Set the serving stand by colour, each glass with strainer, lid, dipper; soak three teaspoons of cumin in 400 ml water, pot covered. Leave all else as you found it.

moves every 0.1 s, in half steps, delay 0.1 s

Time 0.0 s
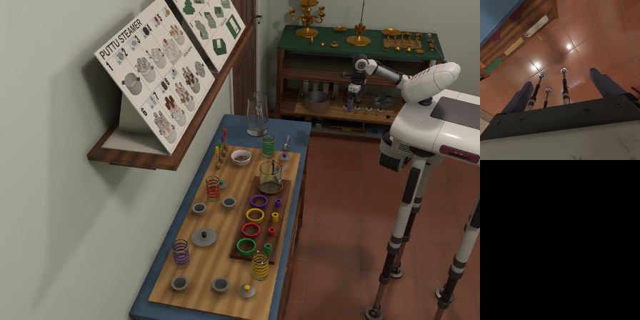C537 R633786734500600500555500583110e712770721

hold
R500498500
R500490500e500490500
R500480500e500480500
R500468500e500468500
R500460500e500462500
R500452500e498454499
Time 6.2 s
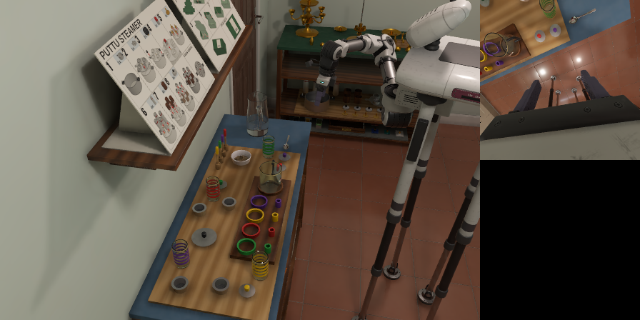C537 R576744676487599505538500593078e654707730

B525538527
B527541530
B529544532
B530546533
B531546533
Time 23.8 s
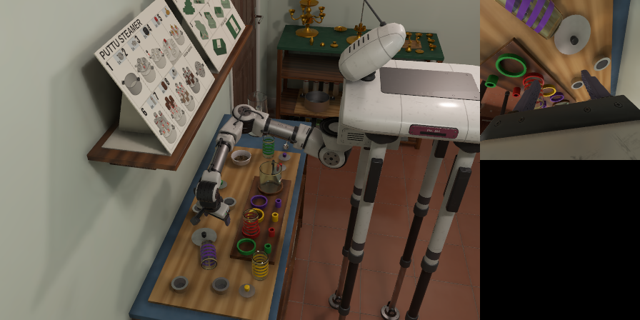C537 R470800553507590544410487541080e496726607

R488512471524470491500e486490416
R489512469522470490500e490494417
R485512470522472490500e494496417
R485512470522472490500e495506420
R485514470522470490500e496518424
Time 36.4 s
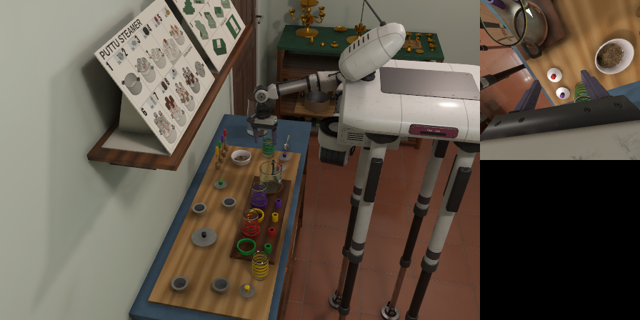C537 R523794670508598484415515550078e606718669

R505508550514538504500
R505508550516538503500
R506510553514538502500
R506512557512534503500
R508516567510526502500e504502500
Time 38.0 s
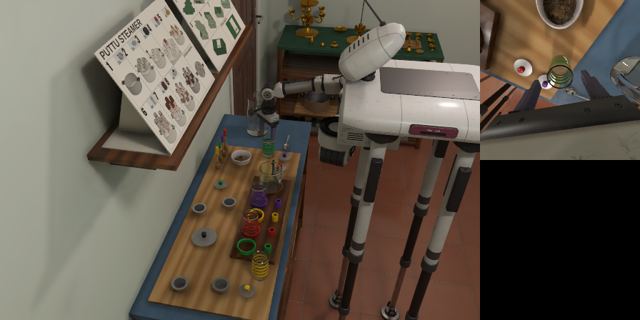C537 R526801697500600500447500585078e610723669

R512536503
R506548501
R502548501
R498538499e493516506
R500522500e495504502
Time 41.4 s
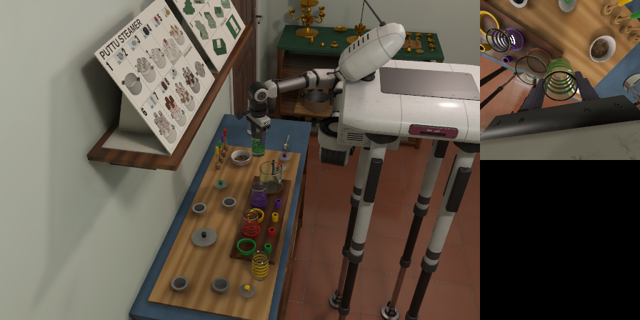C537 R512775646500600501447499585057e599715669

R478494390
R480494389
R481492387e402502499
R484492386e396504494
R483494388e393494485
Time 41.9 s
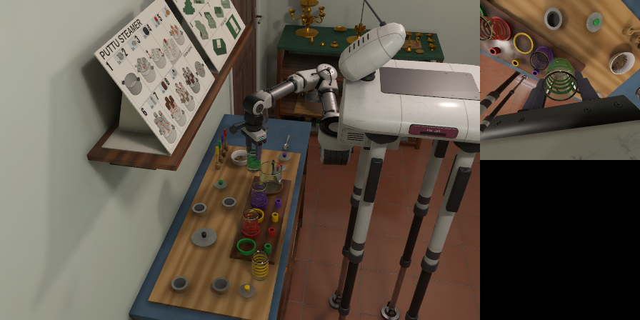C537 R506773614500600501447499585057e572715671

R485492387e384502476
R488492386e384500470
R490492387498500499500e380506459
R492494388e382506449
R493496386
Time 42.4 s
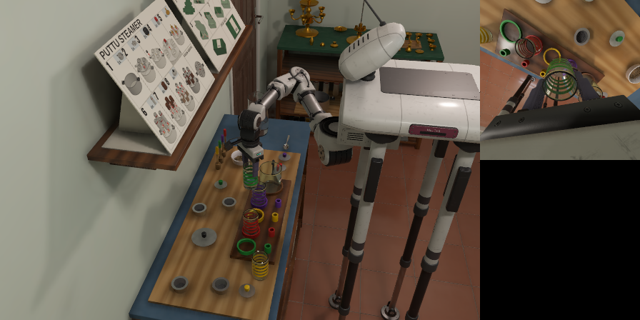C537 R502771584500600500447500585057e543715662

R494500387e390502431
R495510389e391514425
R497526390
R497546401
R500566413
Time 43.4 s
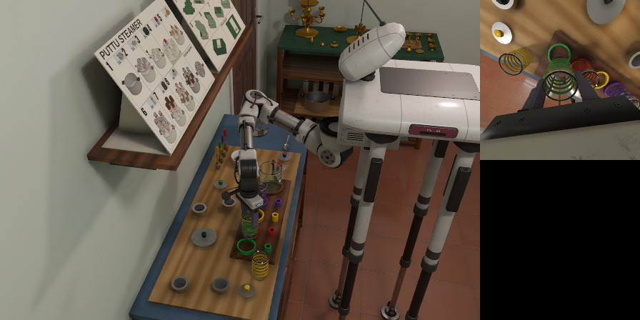C537 R500793543500600500447500585057e507723632

R499518502
hold
R500502500
hold
hold
R487510494502500501500
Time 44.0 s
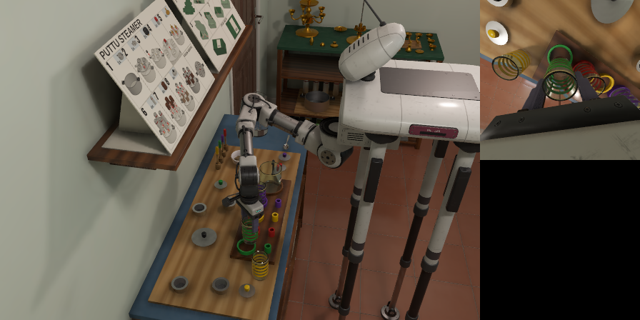C537 R500798543500600500447500585057e507725632

R476522490
R480536491
R491540496
R500534500
R500522500
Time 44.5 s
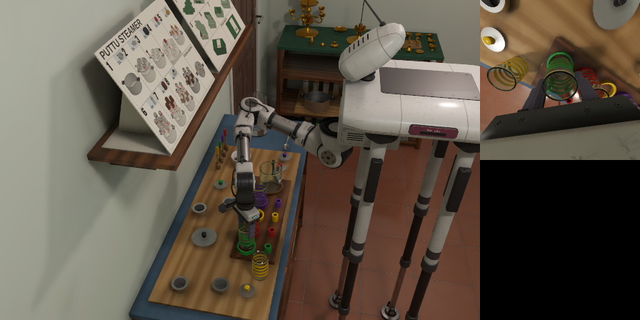C537 R497805542500600501447499585057e504729630

R500510500
hold
hold
R502500501500500500521
hold
hold
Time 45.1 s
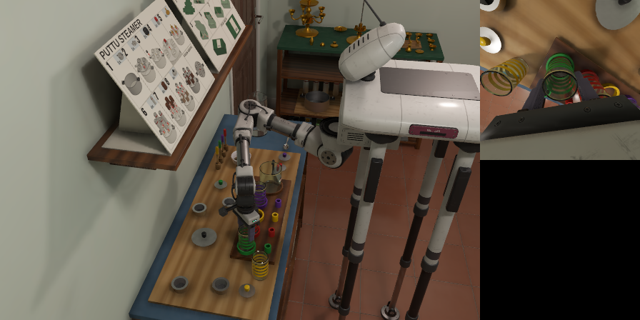C537 R497808542499600501447499585057e504731629

hold
hold
hold
R500496500
R500472500e504480500
R500444500e510462502
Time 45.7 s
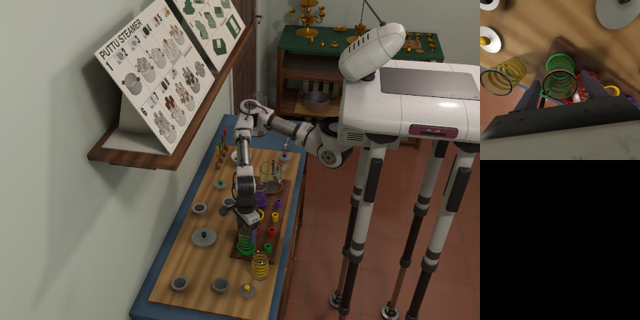C537 R497808542499600501447499585078e504731629

R502424494
R507422483
R517442455
R530468430
R537500414501500498500e464492413
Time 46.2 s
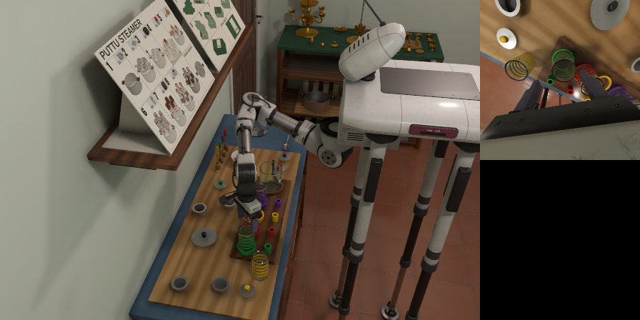C537 R500791536499600500447499585078e503722623

R537522414e463504408
R534538421e467514414
R529540432498500499500e474518428
R520534454
R511526474
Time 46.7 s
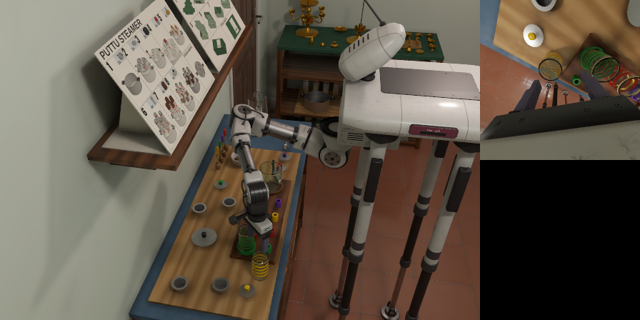C537 R507796517500600501447499585078e496723605

R505518489
R502512496
R500506500
hold
hold
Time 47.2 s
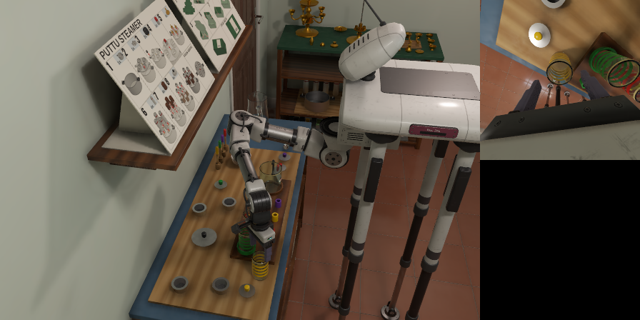C537 R509801514500600500447500585078e495726601

hold
R500516500
R501534498499500502500
R501548498
R501550498e495520491
R500542500
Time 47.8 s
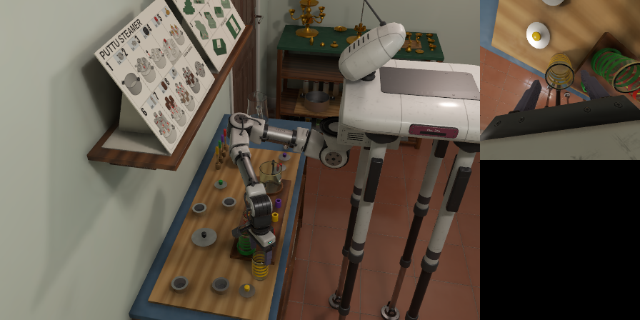C537 R509807513499600500447500585078e494729600

R500530500
R500514500
hold
R500500500
hold
R500500500500500500473
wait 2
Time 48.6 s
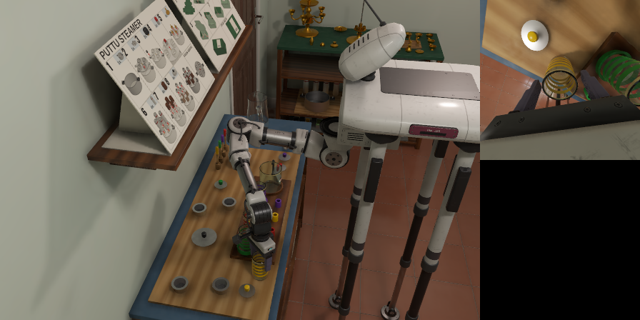C537 R509813513499600500447500585078e493732599

hold
hold
hold
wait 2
R500496500
R499476502502500501490
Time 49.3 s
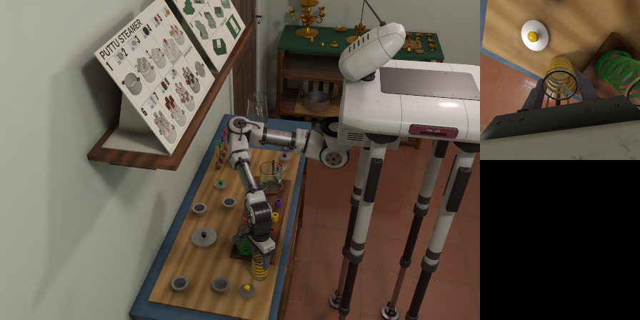C537 R509813514499600500447500585058e493732599

R498450504
R500420511e512454523
R499402522e518446534
R498396536e524446550
R497400549e529454560
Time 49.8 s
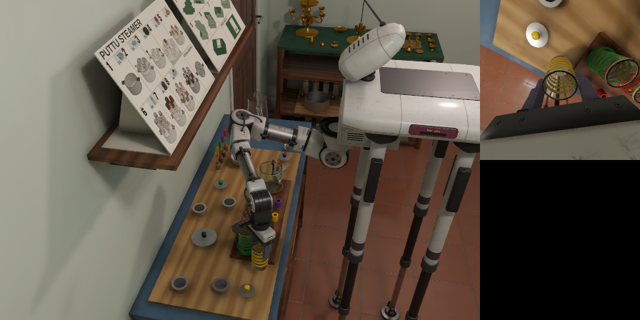C537 R509799516499600500447499585058e495724603

R498412566e535460576
R496422581e541472587
R495438593e549482599
R494452600e556492607
R495466607e563502606
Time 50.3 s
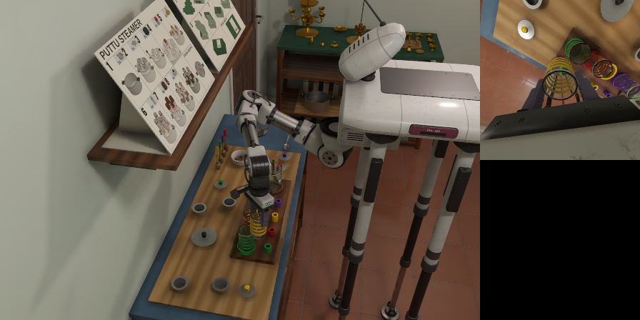C537 R508776536499600500447500585058e508715629

R496476610e570512606
R496486611e575522604
R494498611e581530600
R495516609e584540593
R494534604500500500500e584550582
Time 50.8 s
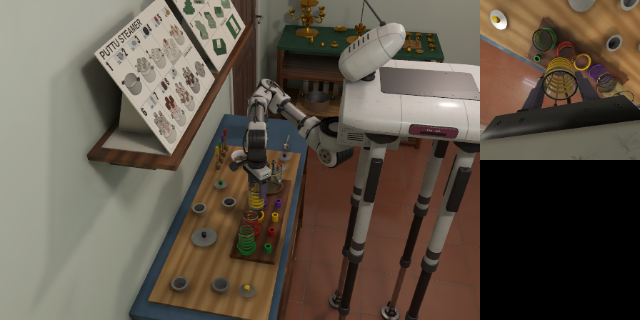C537 R507772561500600500447500585058e523719650

R495560587e574556567
R495580567e557556549
R499588543e537552531
R499584523e520544519
R500564511e506532507
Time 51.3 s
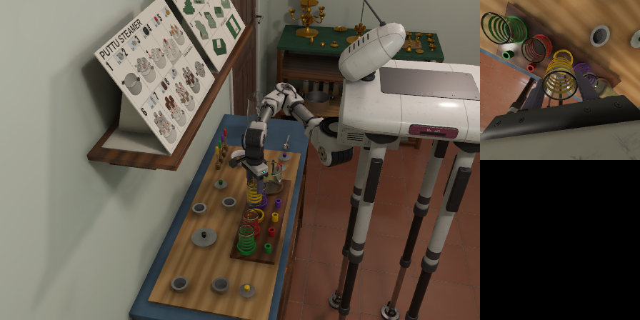C537 R506787581500600500447500585058e540732665

R499542502e500522504
R500522500e499512502
R501512498e499506502
hold
hold
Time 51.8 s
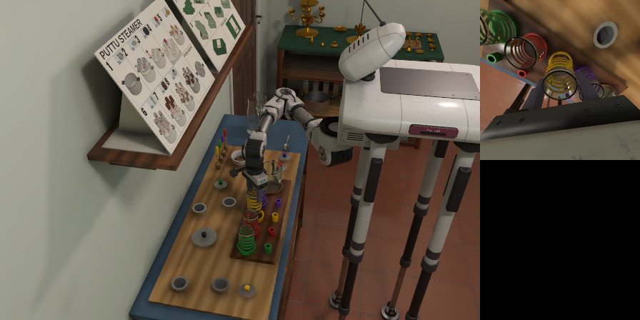C537 R506798583500600500447500585058e541738666

R500498500
hold
R500502500
R503514503
R504528506
R505536504
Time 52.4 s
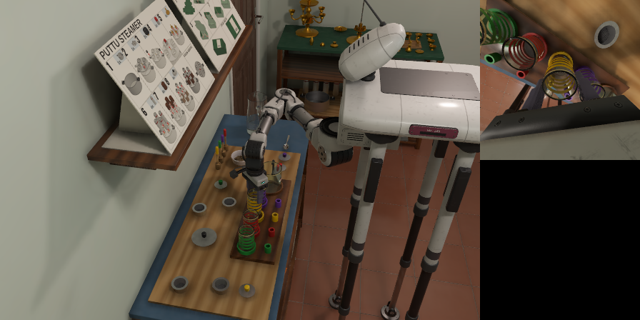C537 R507800583500600500447500585058e541739666

R502536501
R500530500
R500520500
R500510500
hold
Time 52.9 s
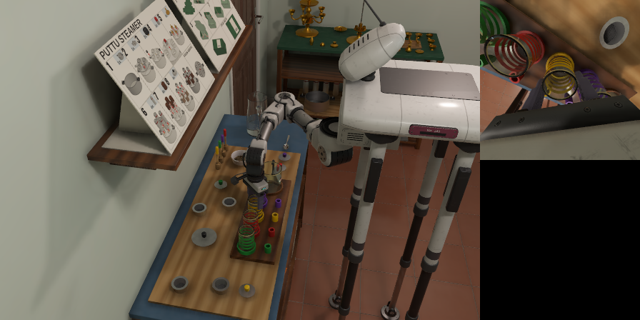C537 R507808584500600501447499585058e541743667

hold
R500498500
R500498500501500498520
hold
hold
hold
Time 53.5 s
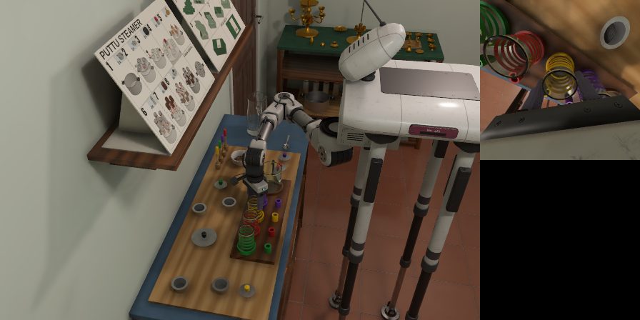C537 R507808584501600501447500585073e541743667

hold
hold
R500498500
R500488500
R500476500e502482501
R502466501e503476499
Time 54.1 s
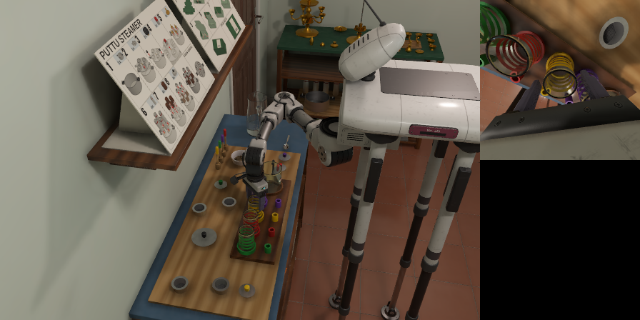C537 R507806584500600501447500585078e541742667

R499456502e506474502
R485440504e503468499
R466430507
R435450514
R407482519
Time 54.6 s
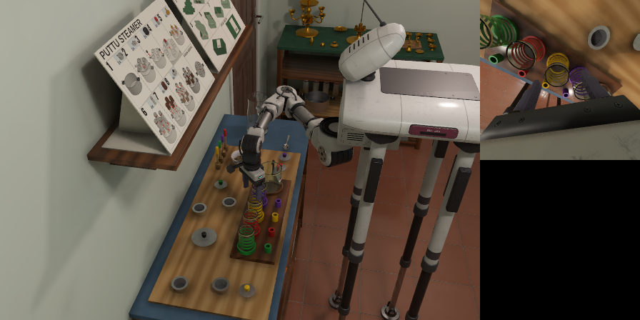C537 R503792585500600501447500585078e541735666

R391514521
R391534521499500502500e464522482
R395548520e463524480
R397554521499500502500e462524477
R397558521
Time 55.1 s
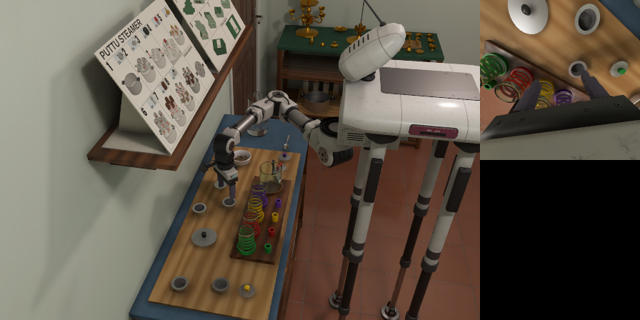C537 R474800591501600500447500585078e531740660

R399560522
R404562520
R412560517499500502500e461530468
R434552513
R457538508
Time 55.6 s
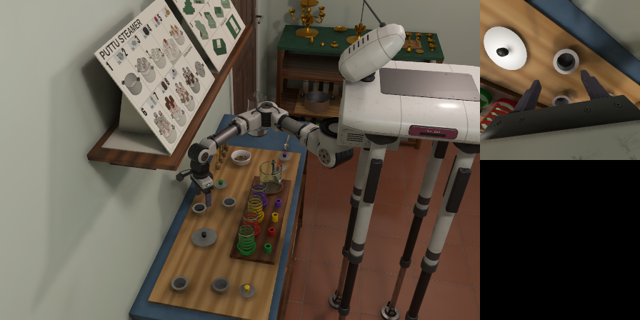C537 R452813596501600500447501585078e522747654

R481526503
R493514501
R498508499
hold
hold
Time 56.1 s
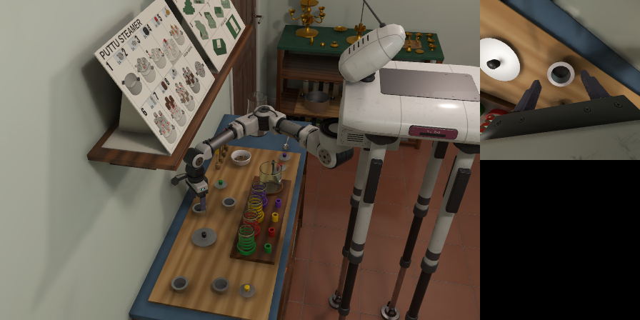C537 R449818596500600500447500585078e519750652

hold
R503516503502500501500
R505532504
R503538503503500499500
R499530502
R500518500
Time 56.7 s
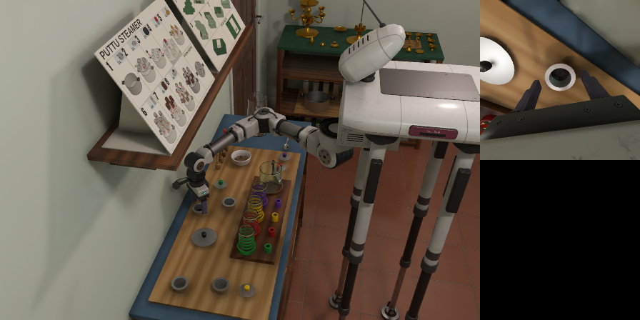C537 R449824597500600502447499585078e519753651

hold
hold
hold
R500498500500500500476
hold
R500500500
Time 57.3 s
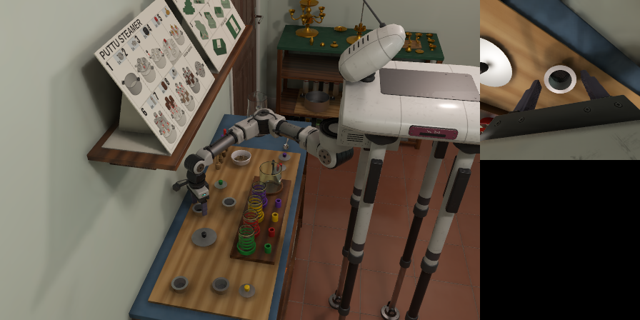C537 R449825597500600502447499584078e519754651

hold
hold
hold
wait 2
R503486499500500500494e503486503
R509464495e501476503
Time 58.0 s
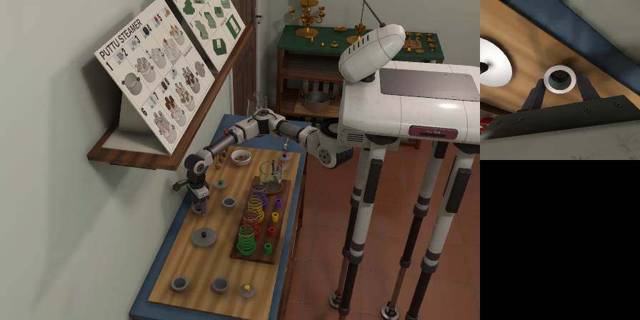C537 R449825597500600502447499584059e519754651

R523442486e509466510
R547430472e513462514
R567426461e518462519
R579430453
R583436449
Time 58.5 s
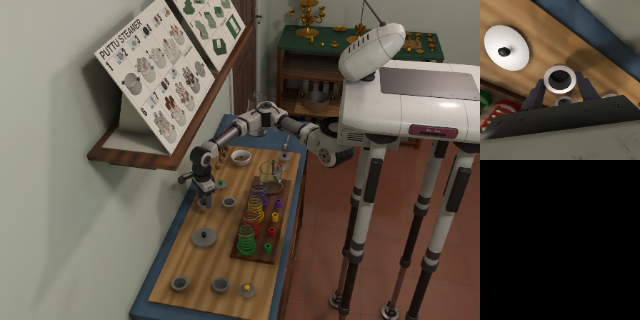C537 R458811592500600501447499585058e522746654

R586442448e510466507
R588446447e508468506
R590450447e503470499
R591450445e499472497
R591454445e493472491
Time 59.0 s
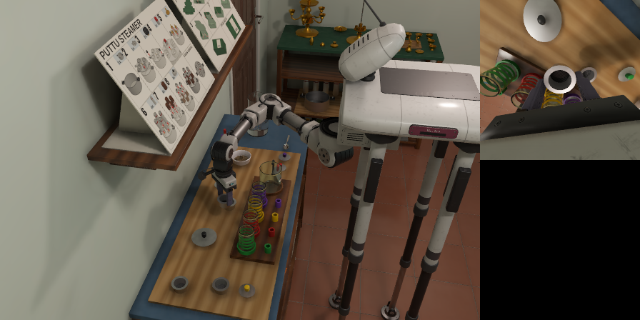C537 R481795577499600501447499585058e524736655

R588462447e488474486
R583472449e483480484
R566490459e484490487
R542508474e489498491
R518518488498500499500
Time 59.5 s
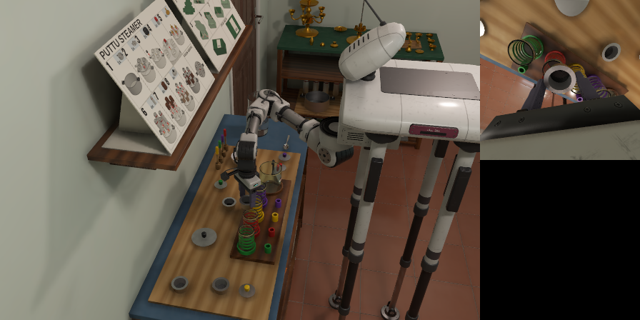C537 R501788564500600501447499585058e521732652

R504514495
R501508498
R500504500
hold
hold
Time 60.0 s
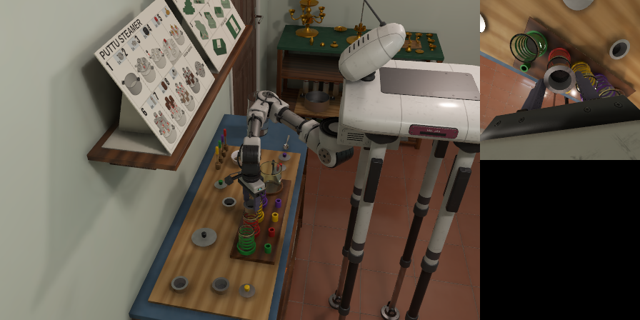C537 R503791563500600500447500585058e521733652

hold
R497516497
R496534494503500499500
R496546494
R499544497
R500534500
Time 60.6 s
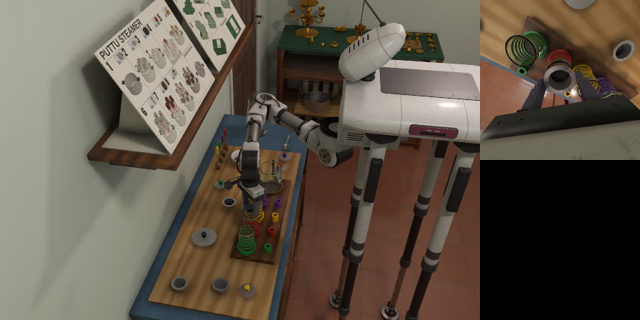C537 R502798563500600501447499585058e519737650

R500522500
R500512500
hold
hold
hold
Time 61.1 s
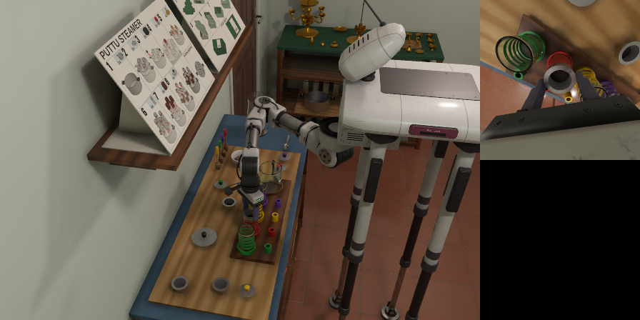C537 R502802563500600501447499585058e519739650

R500500500500500500520
hold
hold
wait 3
R500494500
R500484500
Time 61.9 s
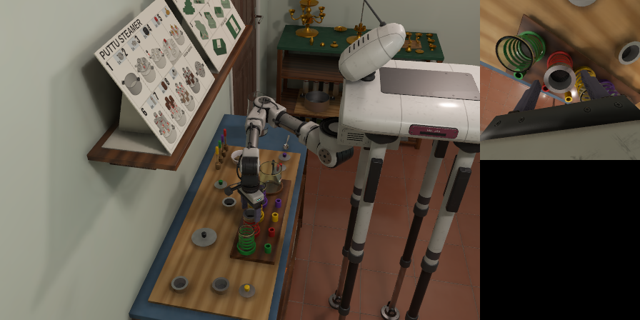C537 R502802563500600501447499585078e519739650

R495466491
R489446476e483468479
R478448449e461466453
R467472420e440478426
R459502404e430498409
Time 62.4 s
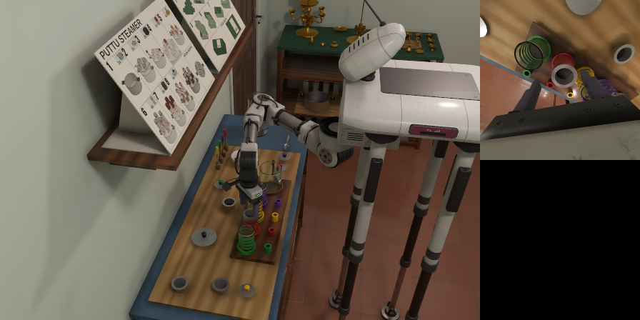C537 R500793558500600501447499585078e515733646

R457520399498500499500e436506407
R459530402
R461538403
R459544404
R459546404
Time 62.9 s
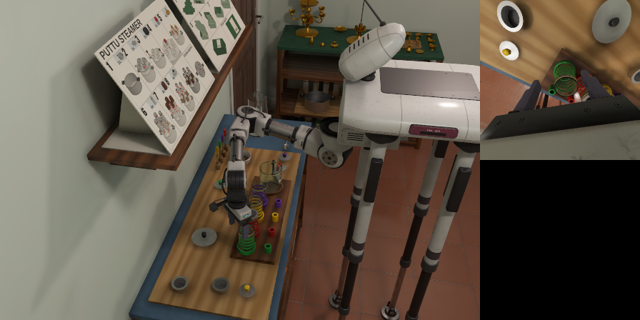C537 R489797533501600501447500585078e499735622

R460546405e470524407
R462548407e477524407
R463548410e483528412
R465550415e488532416
R469544430497500501500e494528432
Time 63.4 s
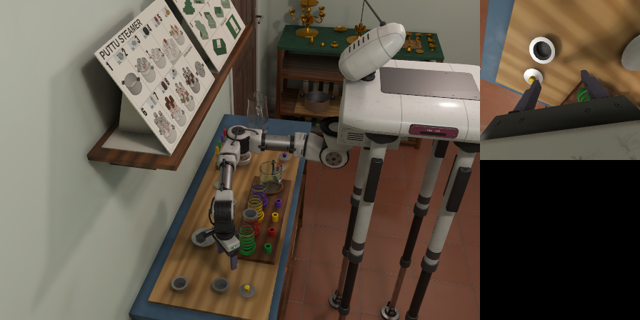C537 R478810507500600501447499585078e491744593

R479534454e497520451
R489526476
R495518491
R497510497
R498504499500500500500
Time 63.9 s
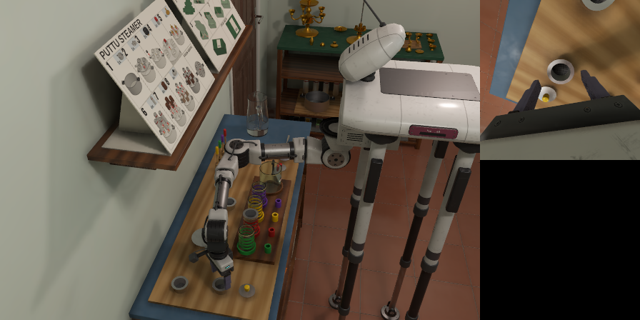C537 R474817498500600500447500585078e491748586

hold
hold
R499518502
R498534504502500501500
R499538502
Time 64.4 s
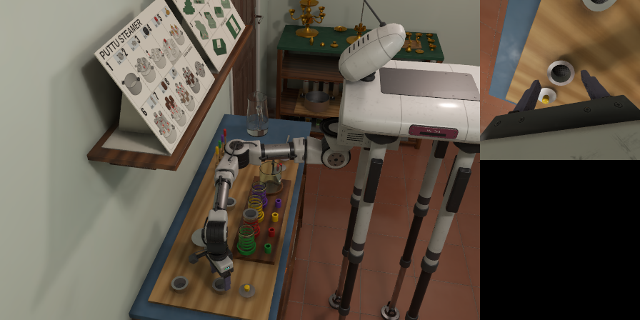C537 R474820498500600500447500585078e491750586

R500530500
R500518500
hold
hold
hold
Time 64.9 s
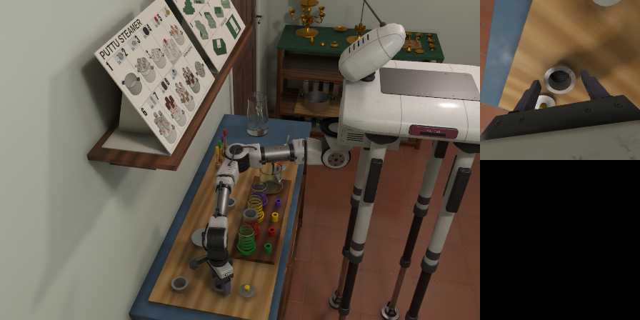C537 R474825499500600501447499584078e491752585

R500498500500500500476
hold
hold
hold
hold
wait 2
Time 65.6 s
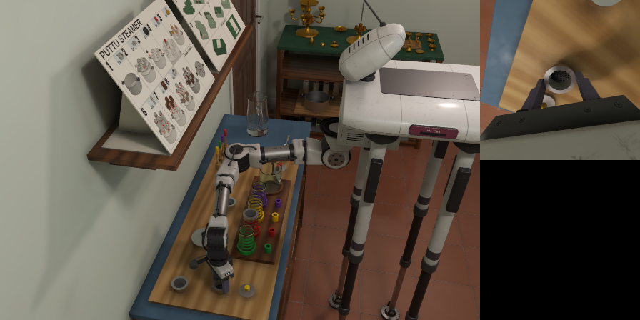C537 R474825499500600501447499584058e491752585

hold
R502486501500500500494e499488502
R503462503e498472504
R508434517
R515414535
R526408555500500500500
